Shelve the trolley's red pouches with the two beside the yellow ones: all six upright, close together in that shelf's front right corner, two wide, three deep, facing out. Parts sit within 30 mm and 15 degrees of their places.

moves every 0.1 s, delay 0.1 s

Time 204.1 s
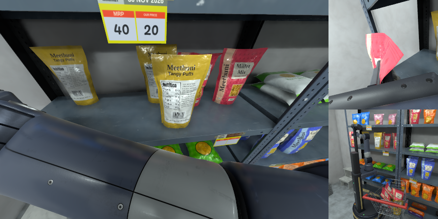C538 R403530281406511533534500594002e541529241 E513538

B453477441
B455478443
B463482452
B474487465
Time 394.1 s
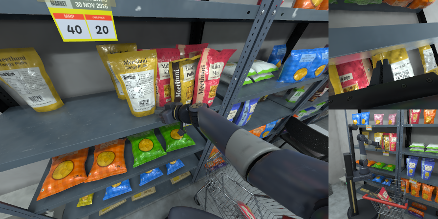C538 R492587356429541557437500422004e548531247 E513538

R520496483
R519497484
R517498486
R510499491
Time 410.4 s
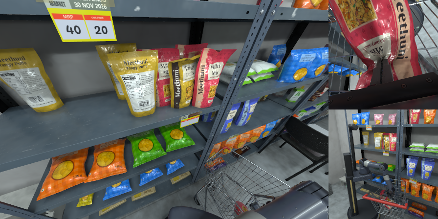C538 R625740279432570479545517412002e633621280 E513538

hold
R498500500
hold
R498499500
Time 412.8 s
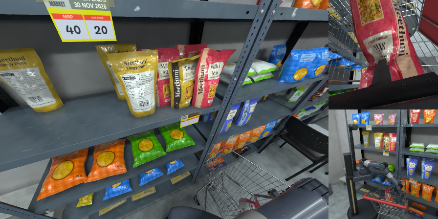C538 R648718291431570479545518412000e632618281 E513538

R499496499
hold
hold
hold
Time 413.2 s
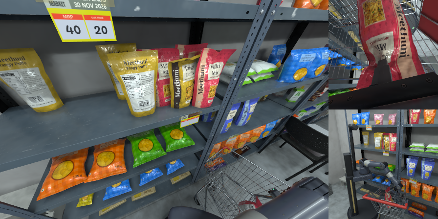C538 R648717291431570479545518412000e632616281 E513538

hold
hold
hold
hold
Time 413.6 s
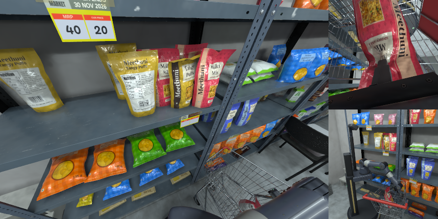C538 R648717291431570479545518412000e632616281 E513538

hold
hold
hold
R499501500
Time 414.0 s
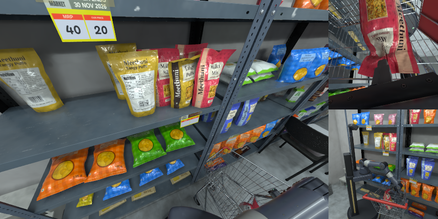C538 R648717291431570479545518412000e632616281 E513538

R499501500
hold
hold
hold
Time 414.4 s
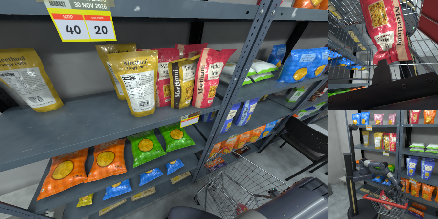C538 R648717291431570479544518412000e632617281 E513538

hold
hold
hold
hold
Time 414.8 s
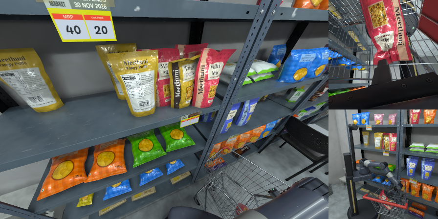C538 R648717291431570479544518412000e632617281 E513538

hold
hold
hold
hold
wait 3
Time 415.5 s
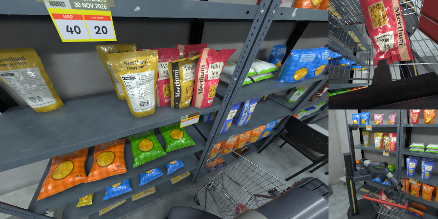C538 R648717291431570479544518412000e632617281 E513538

hold
R499500499499500500540
R497503496497500500540
R494507494495500500540
R493510493494500500540
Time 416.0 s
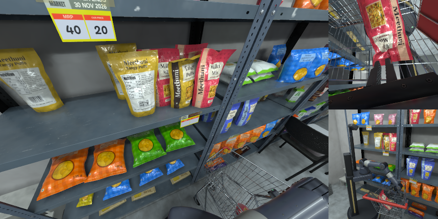C538 R648718290431569477544515412018e632617281 E513538

R493510492494500501540
R493510492494500501540
R493509492494501500540
R493510492495501500539
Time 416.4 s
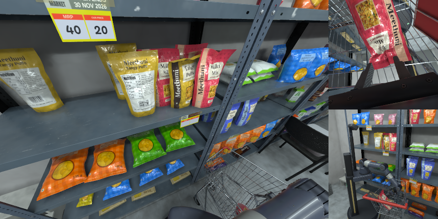C538 R645723286430566471544507411054e632622282 E513538

R493510492495500500500
R492510493495500501500
R490510493496500501500
R488511493
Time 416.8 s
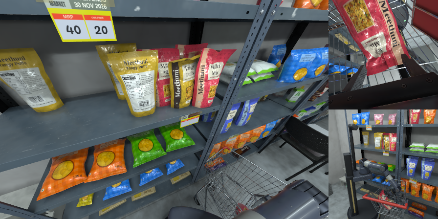C538 R642727283430563467543501410088e632626282 E513538

R487512494
R487512494
R487512494
R486512493
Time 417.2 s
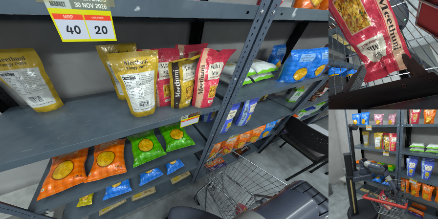C538 R636734280430563466544500410088e632627282 E513538

R486512494
R487512494
R488510495
R493506496
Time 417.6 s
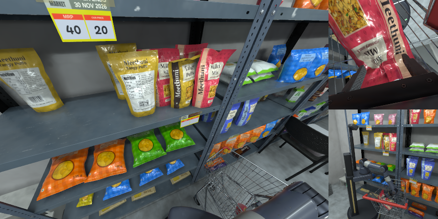C538 R631738277430562466543500410088e632629282 E513538

hold
R499499500
hold
hold
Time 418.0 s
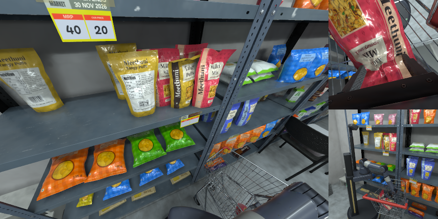C538 R630739277430563466543500410088e632629282 E513538

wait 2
R498500499
R495501498
R494501497
R494501497
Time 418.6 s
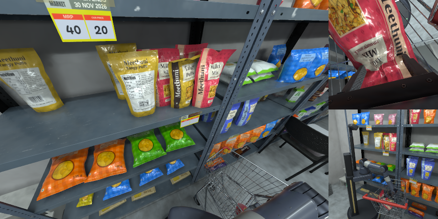C538 R629740276430563466543500410088e632629282 E513538

R495501497
R495501498
R494501498
R494501497
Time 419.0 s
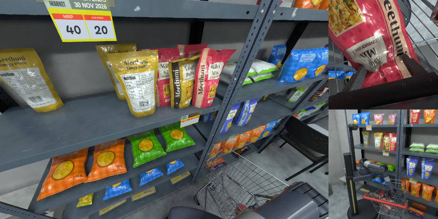C538 R627740275430563466543500410088e632628281 E513538

R494501497
R493501497
R493501497
R499499500500500500500
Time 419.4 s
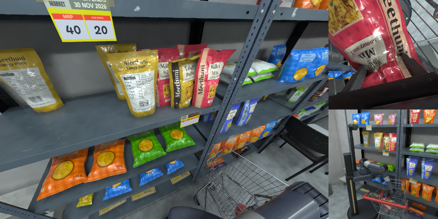C538 R625741275430563466543500410088e632627281 E513538

R500499500
hold
hold
hold
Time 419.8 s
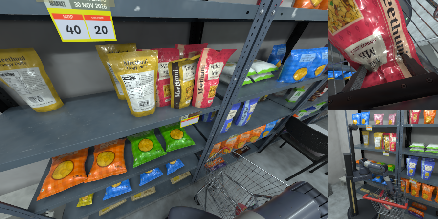C538 R625741275430563467543500410088e632627281 E513538

hold
R499500499500500500460
R499500499499500500490
R499500500499499500490
R499500500500499500490
R499500499500500500490
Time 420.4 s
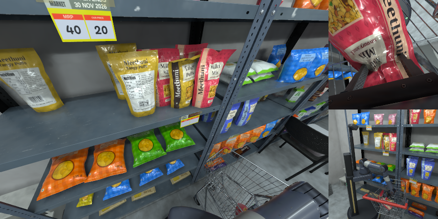C538 R625741275430563466543499410078e632627282 E513538

R499499499500500500490
R499499500500500500490
R499500500500500500490
R499500499500500500490
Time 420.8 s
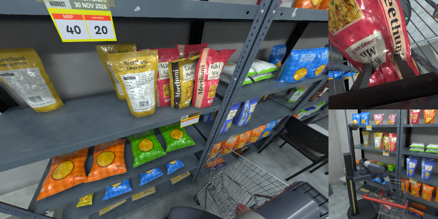C538 R625741275430563466544500410060e632627281 E513538

R499499499500500500490
R499499499500500500490
R499500500500500500490
R499500500500500500490
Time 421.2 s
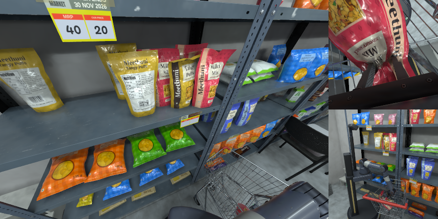C538 R625741275430563466544500410043e632627281 E513538

R499500499500500500490
R498500499500500500490
R498499499499500500490
R498499499499500500490
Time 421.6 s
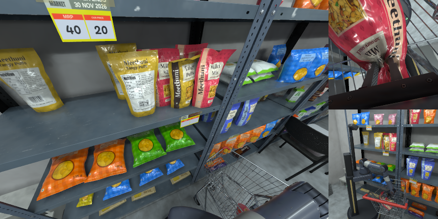C538 R625741275430563466544500410026e632627281 E513538

R498500499500500500490
R497500499500500500491
R497500499500500500494
R497500498500500500495
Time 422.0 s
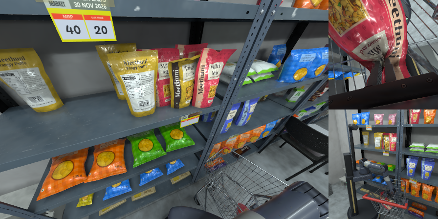C538 R625741275430563466544500410011e632627281 E513538

R497500498
hold
hold
hold
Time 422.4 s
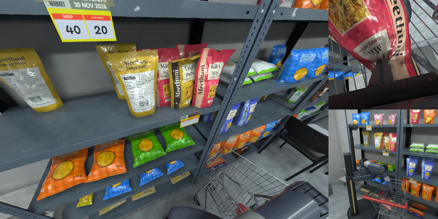C538 R626741275430563466544500410004e632627281 E513538

R497500498499500501500
hold
hold
hold
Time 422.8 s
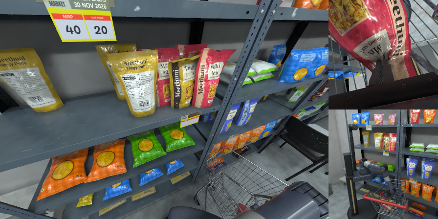C538 R626741275430563466544500410005e632627281 E513538

hold
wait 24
R496500498500500500497
hold
R497500498
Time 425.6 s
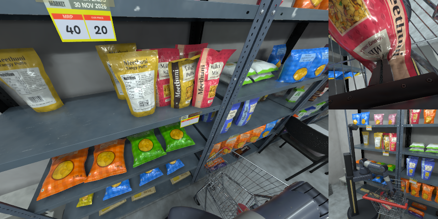C538 R626741275430563466544500410002e632627281 E513538

hold
hold
hold
hold
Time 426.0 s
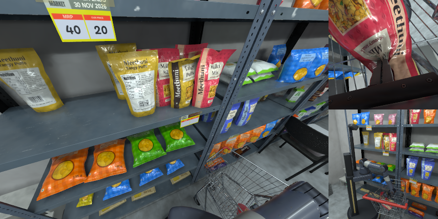C538 R626741275430563466544500410002e632627281 E513538

hold
hold
hold
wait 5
R497500499
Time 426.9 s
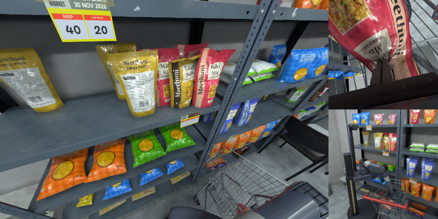C538 R626741275430563466544500410002e632627281 E513538

R498499500
R499497502
R501495505
R504493507500500499500
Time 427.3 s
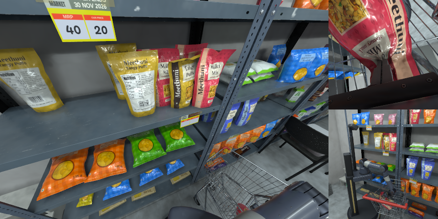C538 R626740275430563466544500410001e632627282 E513538

R506492509
R508490511
R510489513501501499500
R512488514
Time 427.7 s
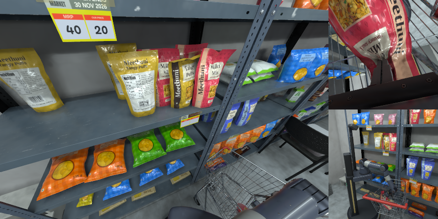C538 R629737279431564466544500410001e631625284 E513538

R514487513500500498500
R516487513
R517488513501500499500
R518490511501500499500
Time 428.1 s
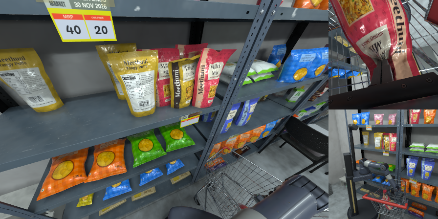C538 R636731286432565467543499410001e630624286 E513538

R519491510501500498500
R518492509
R517491508
R515489506500500499500
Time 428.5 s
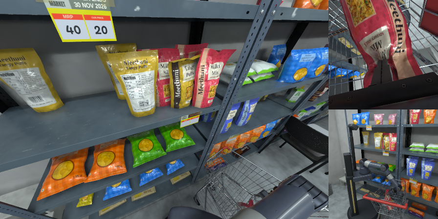C538 R644728291433567468543500410001e630627286 E513538

R512486505
R504485502
R497486499
R492491496
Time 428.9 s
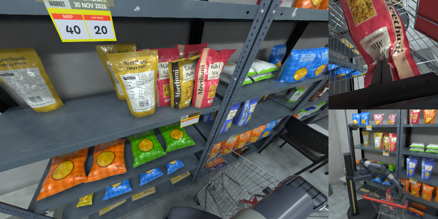C538 R648723293434568468543499410001e630625286 E513538

R488496494
R486498494
R486498494
R486498493
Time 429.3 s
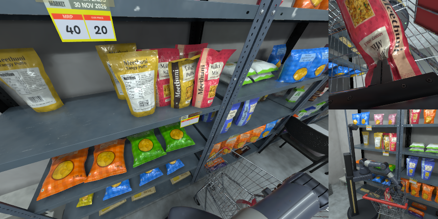C538 R643721291434568468543499410001e630618286 E513538

R486499493
R488503495
R490506496
R494508498
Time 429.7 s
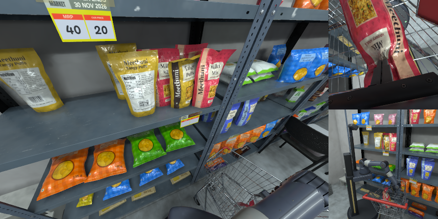C538 R638722288434568468543499410001e630614286 E513538

R498510499
R500509500
R500507500
R500505499
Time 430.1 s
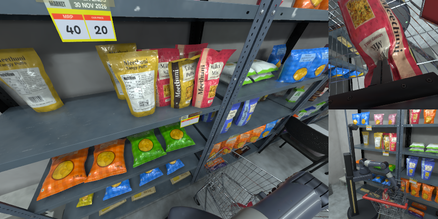C538 R637727287434568468543499410000e630618286 E513538

R499504499
R499503500
hold
R500500500
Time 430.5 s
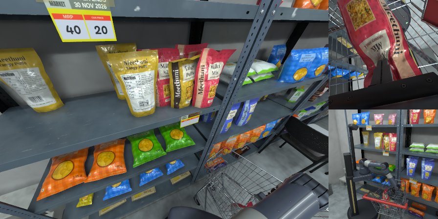C538 R636729287434568468543499410001e630620286 E513538

hold
hold
hold
hold
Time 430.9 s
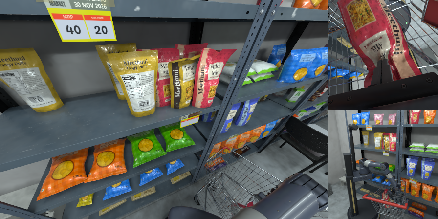C538 R637729287434568468543499410001e630620286 E513538

hold
hold
hold
hold
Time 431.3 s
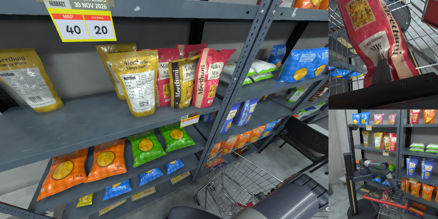C538 R637729287434568468543499410000e630620286 E513538

hold
hold
hold
hold
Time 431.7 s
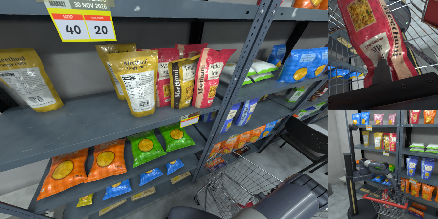C538 R637729287434568468543499410000e630620286 E513538

hold
hold
hold
hold
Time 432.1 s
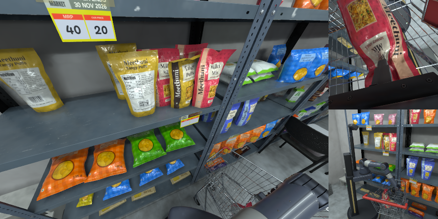C538 R637729287434568468543499410000e630620286 E513538

hold
hold
hold
hold
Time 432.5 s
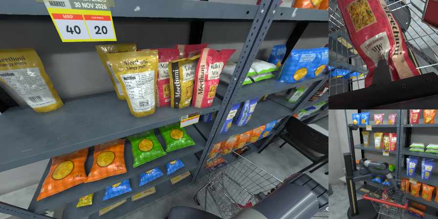C538 R637729287434568468543499410000e630620286 E513538

hold
hold
hold
hold
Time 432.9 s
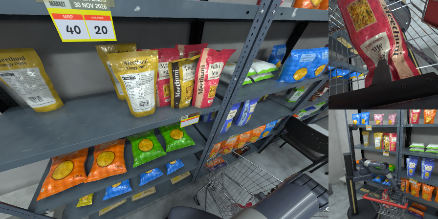C538 R637729287434568468543499410000e630620286 E513538

hold
hold
hold
hold
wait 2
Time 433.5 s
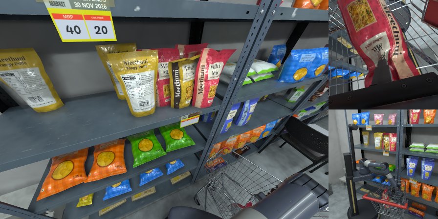C538 R637729287434568468543499410000e630620286 E513538

hold
hold
hold
hold
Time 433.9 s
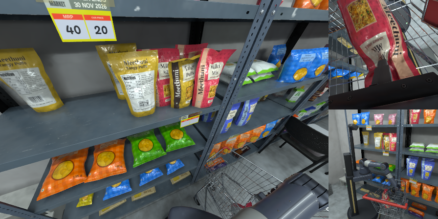C538 R637729287434568468543499410000e630620286 E513538

hold
hold
hold
hold
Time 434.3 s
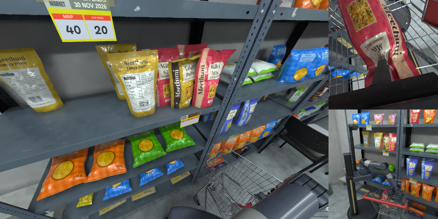C538 R637729287434568468543499410000e630620286 E513538

hold
hold
hold
hold
